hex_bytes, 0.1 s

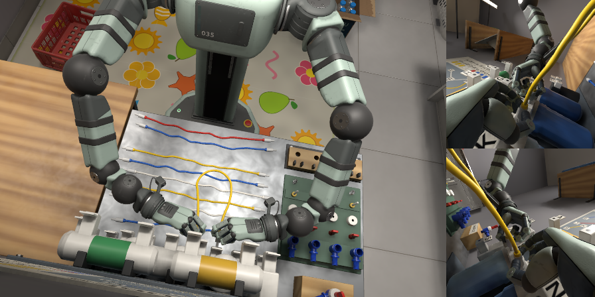R 16 789 110, 55 62 -55, 69 -72 -12, 2, tips 15 28 90, 16 48 91, 5 38 52, -8 37 47. L 60 788 105, -71 63 -32, 69 72 -11, 3, tips 15 -27 90, 16 -48 92, 5 -38 53, -8 -36 47. Base. Camera 956, 9 91 40, 100 -10 0

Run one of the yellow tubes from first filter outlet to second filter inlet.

7E67F98078018087FEFFF7FE8167F28027EC7ED8008008008008008007E87FF804800800800FFE800800800800800800800800800800800800800800800
